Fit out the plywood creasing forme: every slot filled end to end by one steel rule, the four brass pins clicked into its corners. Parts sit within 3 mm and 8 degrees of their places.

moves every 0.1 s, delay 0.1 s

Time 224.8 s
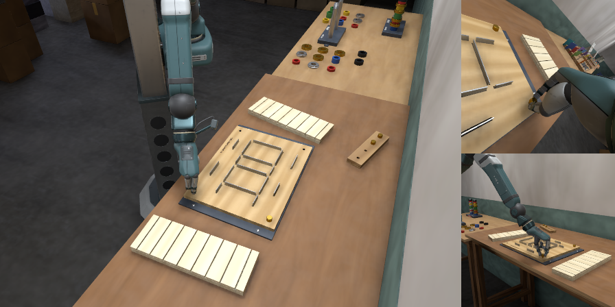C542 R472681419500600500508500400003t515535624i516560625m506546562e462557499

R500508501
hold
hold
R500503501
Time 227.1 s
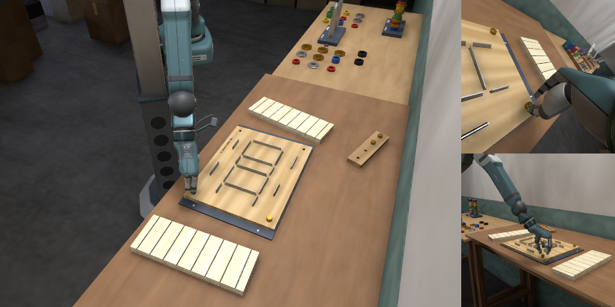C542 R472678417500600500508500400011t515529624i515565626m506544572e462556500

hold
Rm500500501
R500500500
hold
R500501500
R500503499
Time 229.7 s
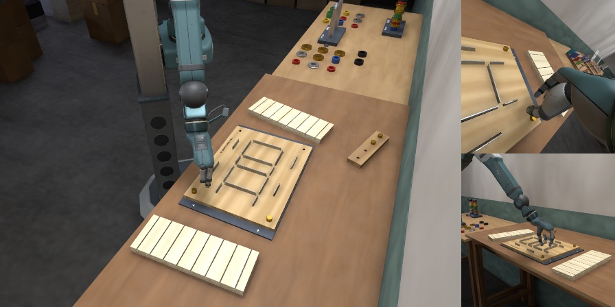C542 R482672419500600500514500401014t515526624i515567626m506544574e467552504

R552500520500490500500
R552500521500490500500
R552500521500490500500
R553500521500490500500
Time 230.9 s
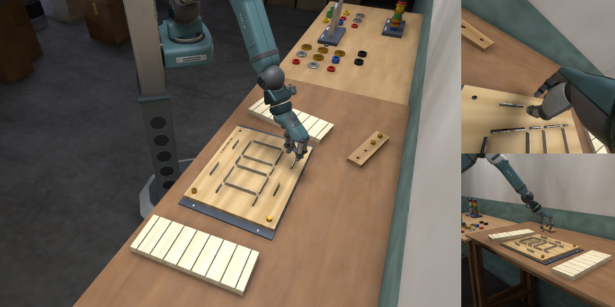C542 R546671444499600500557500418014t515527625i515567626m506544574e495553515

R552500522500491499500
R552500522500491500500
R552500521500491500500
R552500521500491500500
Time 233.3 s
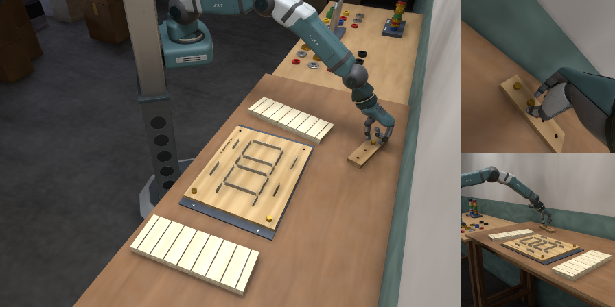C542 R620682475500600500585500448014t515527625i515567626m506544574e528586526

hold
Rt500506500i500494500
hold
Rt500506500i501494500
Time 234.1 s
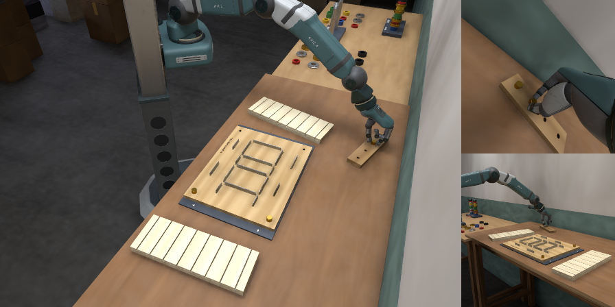C542 R620683475500600500585500448005t515532625i516560627m506544574e528586526

Rt502519494i503485493m500500497
Rt502520493i503483493m500500497
Rm500500497
Ri502482493m500500497
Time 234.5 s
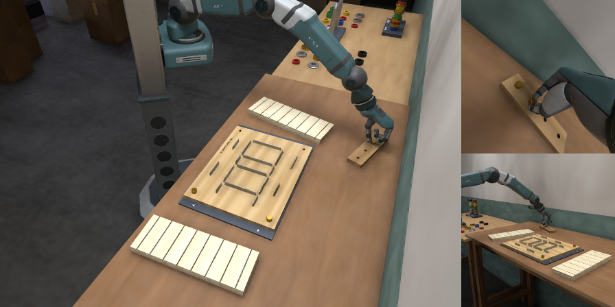C542 R620683475500600500585500448003t515533624i517558625m506544572e528587526

Rm500500497
Rt502518494m500500497
R500498500
R500491500m500500497
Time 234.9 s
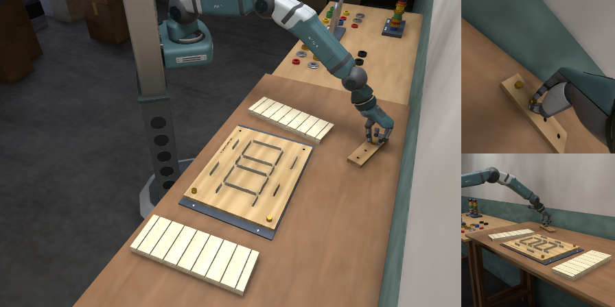C542 R620683475500600500585500448002t515534624i516559625m506544568e528587526

R498482500
R487474499500501500500
R475473497500502500500m500500497
R461481495500504500500
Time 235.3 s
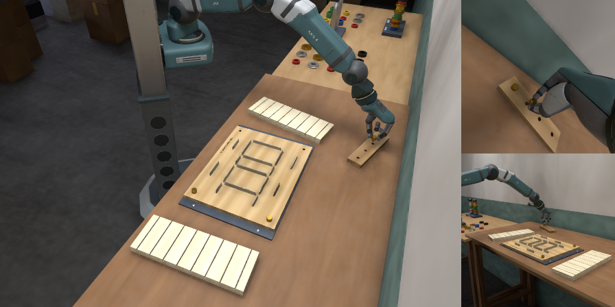C542 R618676474500600500585500448003t515534624i516559625m507544566e526580527

R451492494500505500500
R446497493500506500500
R445499493501506501500
R445500493501507501500
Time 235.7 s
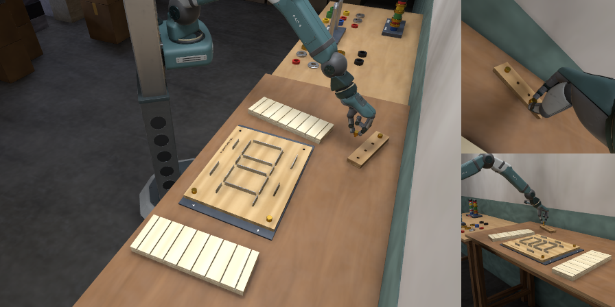C542 R599671472501600499581499442003t515534624i516559625m507544563e517563526

R445501492500507501500
R445502492500507501500
R447503492500507501500
R455508493500507501500
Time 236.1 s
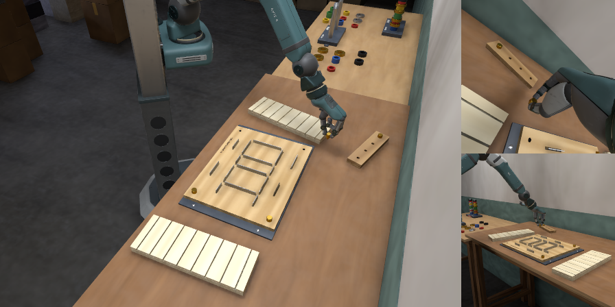C542 R578671470501600500576499435003t515534624i516559625m507544563e507553525

R464513495500506500500
R479517496
R491517497500501501500
R498511499
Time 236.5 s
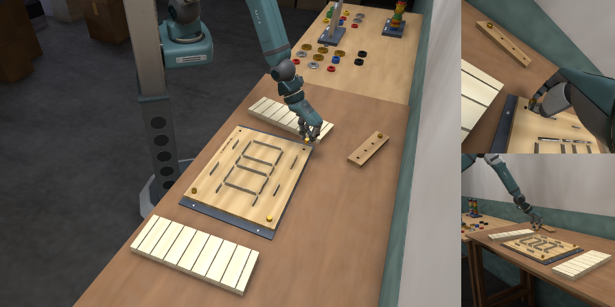C542 R560676467501600500569499428003t515534624i516559625m507544563e502551522

hold
hold
hold
R500501500
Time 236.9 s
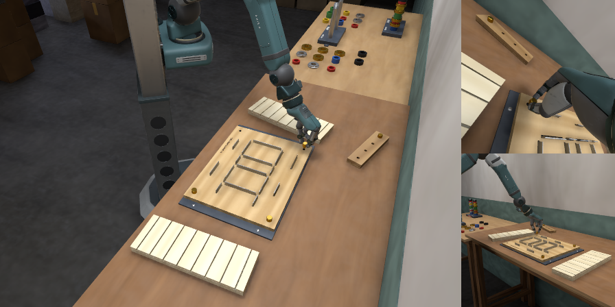C542 R560679467500600500569500428003t515534624i516559625m507544563e503553521

R500503500
R500503500
R500502500
R500503500
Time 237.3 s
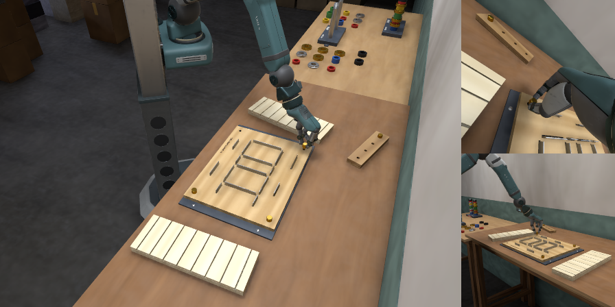C542 R560680467500600500569500428003t515534624i516559625m507544563e503554521

R500504500
R500506500
R500508500
R500508500
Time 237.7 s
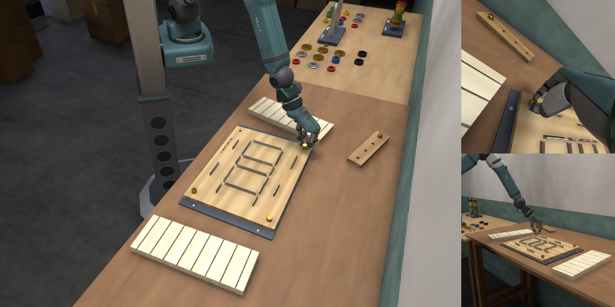C542 R560681467500600500569500428003t515534624i516559625m507544563e504555520

R500508500
hold
hold
R500503500
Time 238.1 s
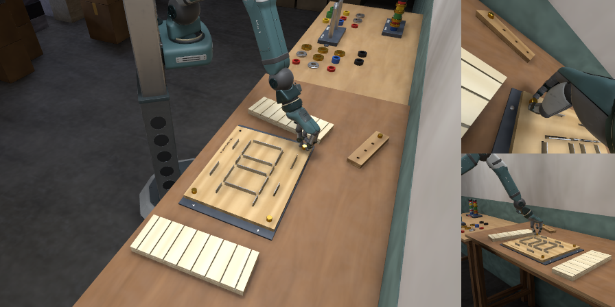C542 R560682467500600499569499428002t515534624i516558625m507544563e504556519

R500500501
R500500501
Rt504518494m500501499
hold
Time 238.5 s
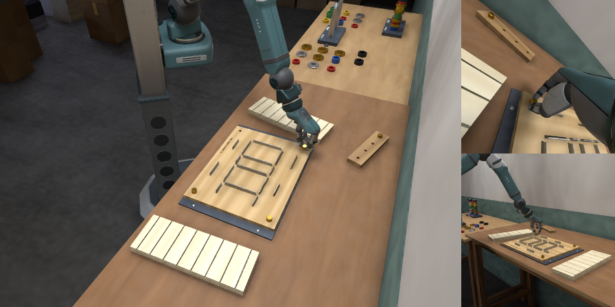C542 R560682467500600500569500428003t515534624i516559625m507544563e504555520

hold
Rt501509497i501491497
Rt499500500i500500501m500499501
Rt500498500i500502500
Rt500496500i500504500
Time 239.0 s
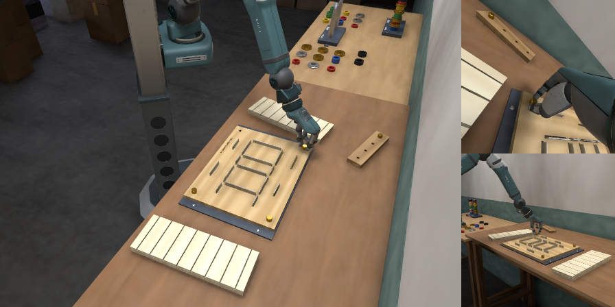C542 R560682467500600500569500428005t515533624i515560626m507545563e504555520

Ri500503499
hold
Ri499502500m500500502
Rm500500504
R500497499i500501500
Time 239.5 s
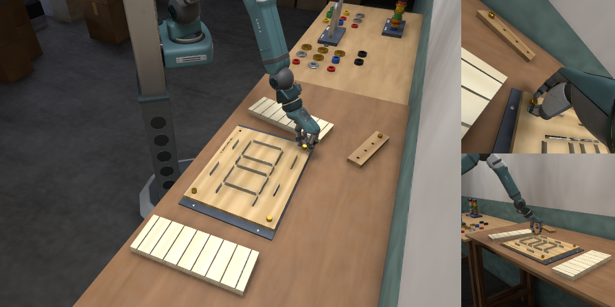C542 R560682467500600500569500428009t515529624i515564625m507544564e504555520

R500492500m500500507
R501490499
R503492497
R505496494m499500502
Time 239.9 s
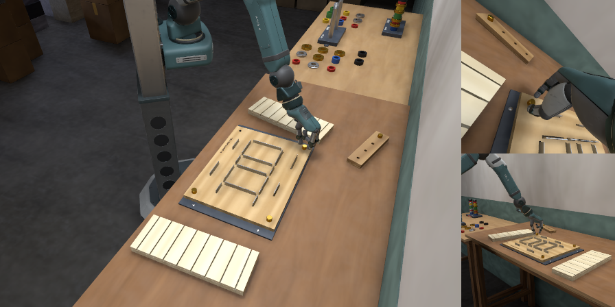C542 R560679467500600500569500428010t515529624i515565625m507544571e503554521

R508498492m499500502
R507500493
Rm500500502
hold
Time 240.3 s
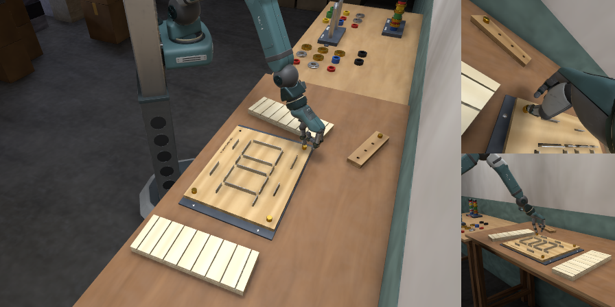C542 R563678464500600500569500428010t515529624i516565625m506544573e504555520

R500499500
hold
hold
R500502500
R501505500
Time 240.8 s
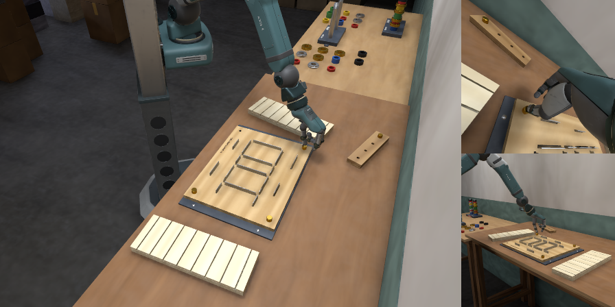C542 R563678464500600500569500428010t515529624i516565625m506544574e504555520

R501516500
R499527501
R499527501
R499523501t501501501
